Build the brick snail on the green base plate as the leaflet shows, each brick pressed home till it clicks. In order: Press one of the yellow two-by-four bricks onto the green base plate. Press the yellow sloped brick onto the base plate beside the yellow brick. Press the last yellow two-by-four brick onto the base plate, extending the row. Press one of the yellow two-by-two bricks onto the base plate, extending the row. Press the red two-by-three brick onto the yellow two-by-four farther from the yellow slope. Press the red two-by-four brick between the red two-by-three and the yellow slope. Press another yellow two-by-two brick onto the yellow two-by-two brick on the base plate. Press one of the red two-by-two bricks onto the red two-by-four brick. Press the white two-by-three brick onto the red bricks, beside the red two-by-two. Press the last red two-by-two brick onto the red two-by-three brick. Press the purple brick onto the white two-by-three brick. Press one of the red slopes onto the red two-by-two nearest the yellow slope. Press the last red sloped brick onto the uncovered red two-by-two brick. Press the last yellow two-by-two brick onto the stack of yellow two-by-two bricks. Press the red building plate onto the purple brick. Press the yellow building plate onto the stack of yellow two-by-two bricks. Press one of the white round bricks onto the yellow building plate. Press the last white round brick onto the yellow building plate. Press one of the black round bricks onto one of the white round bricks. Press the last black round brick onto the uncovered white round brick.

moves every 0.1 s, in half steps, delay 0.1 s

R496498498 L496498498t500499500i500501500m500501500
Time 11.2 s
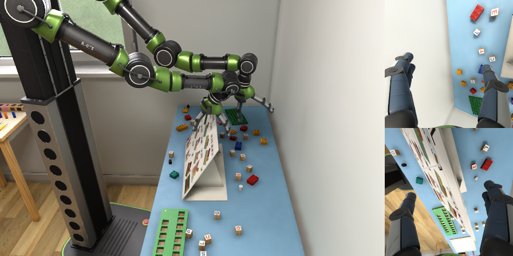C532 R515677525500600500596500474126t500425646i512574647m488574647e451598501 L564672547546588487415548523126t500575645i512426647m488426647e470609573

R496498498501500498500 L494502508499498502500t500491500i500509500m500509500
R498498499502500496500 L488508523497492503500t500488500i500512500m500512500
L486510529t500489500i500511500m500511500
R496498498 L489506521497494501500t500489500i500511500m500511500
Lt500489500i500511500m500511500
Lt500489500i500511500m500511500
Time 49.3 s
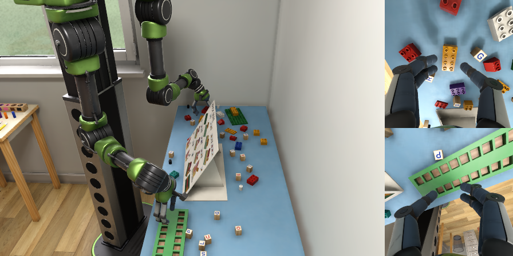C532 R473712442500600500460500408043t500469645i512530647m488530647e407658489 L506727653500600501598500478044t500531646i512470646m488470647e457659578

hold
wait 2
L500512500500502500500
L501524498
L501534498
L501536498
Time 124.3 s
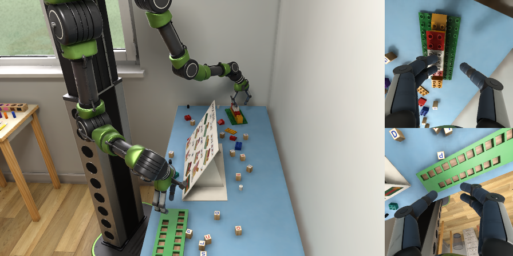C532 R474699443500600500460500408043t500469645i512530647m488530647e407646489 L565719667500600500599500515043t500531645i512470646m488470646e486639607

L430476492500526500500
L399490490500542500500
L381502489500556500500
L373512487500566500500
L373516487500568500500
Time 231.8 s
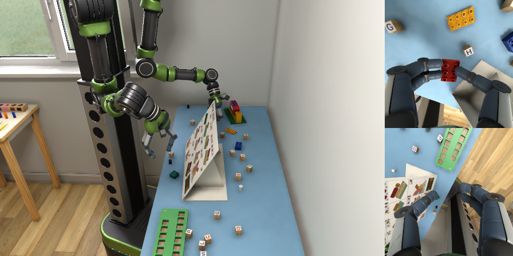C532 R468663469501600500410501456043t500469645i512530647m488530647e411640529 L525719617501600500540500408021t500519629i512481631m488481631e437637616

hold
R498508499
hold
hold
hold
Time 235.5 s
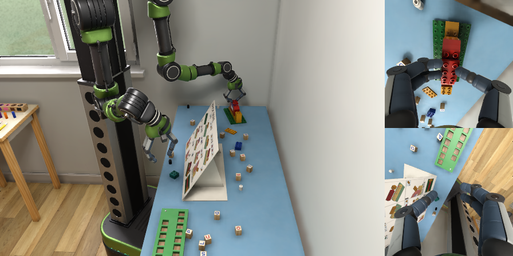C532 R469666469501600500410501455043t500469645i512530647m488530647e411646528 L555718670500600501599500516021t500519629i512481631m488481631e465646624

hold
Lt500487492i500511495m500510496
Lt500489494i500508496m500508497
Lt500496498i500503499m500503499
Lt500501500i500499500m500499500
Lt500503500i500498500m500498500
Lt500504500i500496500m500496500
Lt500505500i500495500m500495500
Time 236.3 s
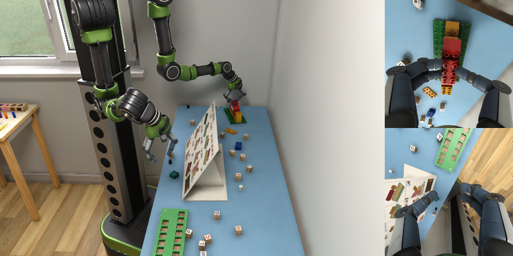C532 R469666469501600500410501455043t500469645i512530647m488530647e411646528 L555718670500600501599500516022t500520629i512481631m488481631e465646624

Lt500505501i500494500m500494500
hold
hold
Lt500501500i500499499m500499499
hold
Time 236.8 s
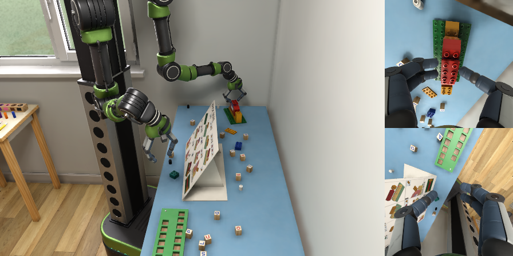C532 R469666469501600500410501455043t500469645i512530647m488530647e411646528 L555718670500600501599500516035t500526630i512474630m488474631e465646624

L500494500
L506490500
L521484497
L533482494498500499500
L537490493
L533500494
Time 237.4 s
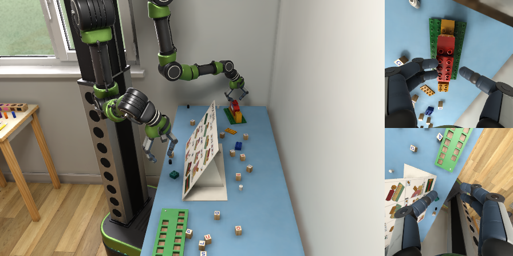C532 R469666469501600500410501455043t500469645i512530647m488530647e411646528 L559716669500600501599500516035t500527629i512474630m488474630e466646624

L520512495
L509518498
L501524498
L498526499
L498528499i500501501m500501501
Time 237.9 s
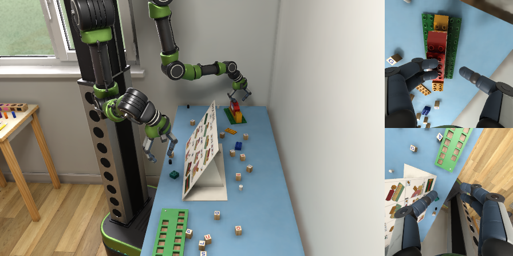C532 R468666469501600500410501455043t500469645i512530647m488530647e411646528 L562718668500600501599500516035t500527629i512474629m488474629e470646626

L498528499i500500502m500500502
Li500500503m500500503
L500522500m500500504
L500508500i500500504
L500494500m500500505
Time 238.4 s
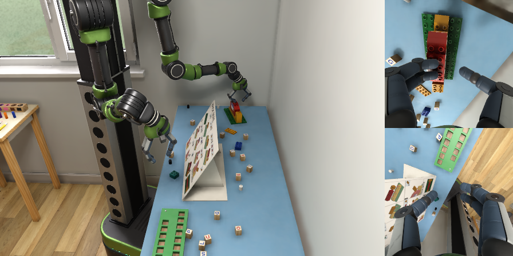C532 R468667469501600500410501455043t500469645i512530647m488530647e411646528 L562718668499600501599501516035t500527629i512475628m488475628e471645627

L500490500i500500504
Li500500503
Lm500500502
hold
hold
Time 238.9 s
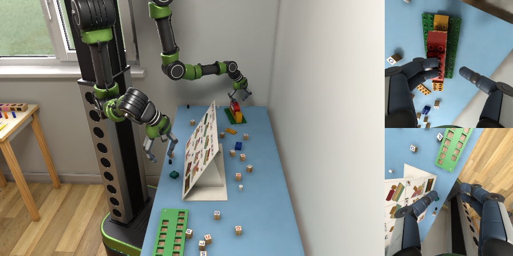C532 R469666469501600500410500455043t500469645i512530647m488530647e411646528 L563717668500600500599500515035t500527629i512474633m488474633e470646626

Li500500499m500500499
L496496499i500500498
L497484497501502498500m500499498
L494468490501508498500
L487464470500530500500i500499499
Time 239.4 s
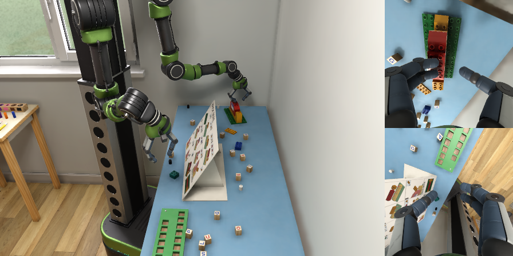C532 R469666469501600500410500456043t500469645i512530647m488530647e411646528 L563716668500600501599500515035t500527629i512475631m488474632e470646626

L479468447500554500500
L475478431500576500500
L474488427500590500500
L475496429500596500500
L476502432500600500500
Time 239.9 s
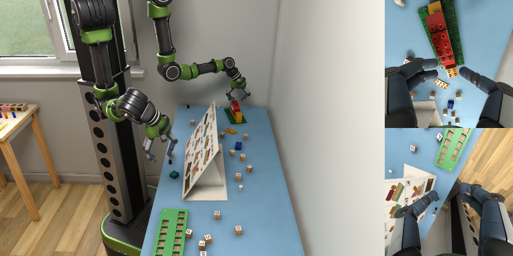C532 R469666469501600500410501455043t500469645i512530647m488530647e411646528 L558711656500600501594500467036t500527629i512474631m488474631e464646623

L477508436500600500500
L477512438500600500500
L478514443500600500500
L480518443500600500500
L481520445500600500500
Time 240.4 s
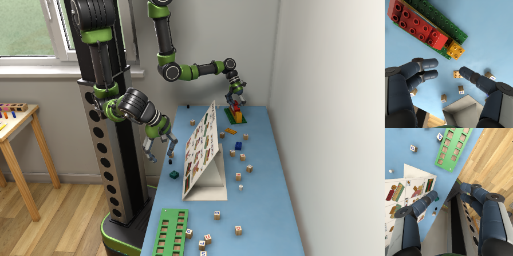C532 R469666469501600500410501455043t500469645i512530647m488530647e411646528 L554714644501600502552501415036t500527629i512474631m488474631e466646624

L481524445500600500500
L479526445502600501500
L479528445502600501500
L480532443501600502500
L478534441501598502500
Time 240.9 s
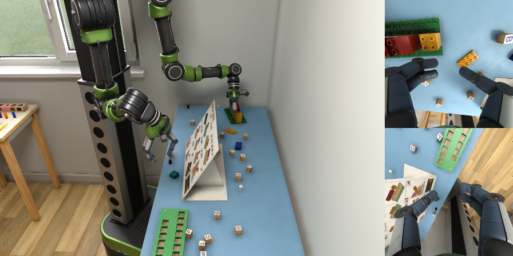C532 R469666469501600500410501455043t500469645i512530647m488530647e411646528 L550719633502600503486503401036t500527629i512474631m488474631e471646624

L478536441501592502500
L478536443501582502500
L480532451499566502500
L483526461500548500500
L490516475500530500500
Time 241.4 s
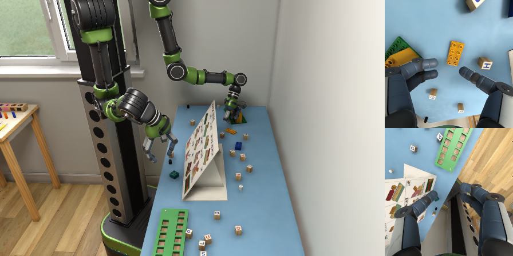C532 R469666469501600500410501455043t500469645i512530647m488530647e411646528 L547726623502600503439503421036t500527629i512474631m488474631e474645623

hold
hold
hold
hold
L499510502t500502500i500499500m500499500
L499522502
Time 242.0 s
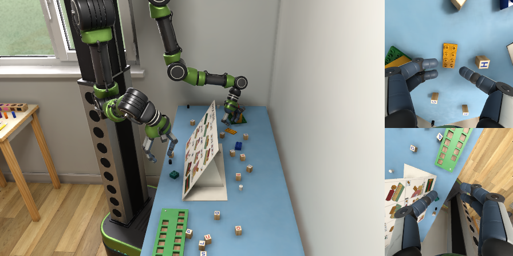C532 R469666469501600500410501455043t500469645i512530647m488530647e411646528 L546727620502600502432503427036t500527629i512474631m488474631e475645623

L499536502t500501500
L498542499
L498544499
L500540500
L499534502
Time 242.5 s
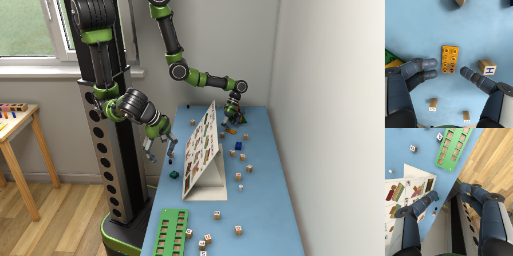C532 R469666469501600500410501455043t500469645i512530647m488530647e411646528 L546735620502600502432503427038t500528630i512473631m488473631e478645623

L498528501
L498520501
L498512499
hold
hold
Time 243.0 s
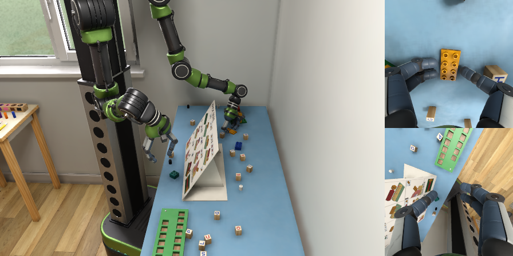C532 R469666469501600500410501455043t500469645i512530647m488530647e411646528 L546740621502600502432503427038t500528630i512473631m488473631e481644623

hold
Lt500496500i500504500m500505500
Lt500495500i500505500
Lt500495500i500505500m500506500
Lt500495500i500505500m500506500
Lt500495500i500505500m500506500
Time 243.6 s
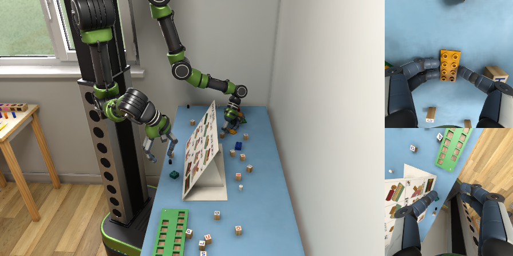C532 R469666469501600500410501455043t500469645i512530647m488530647e411646528 L546740620502600502432503427028t500523629i512477631m488478631e481644623

Lt500495500i500505500m500506499
Lt500501500i500505500m500501499
Lt500498499i500501499m500502498
Lt500496498i500503498m500504498
Lt500494497
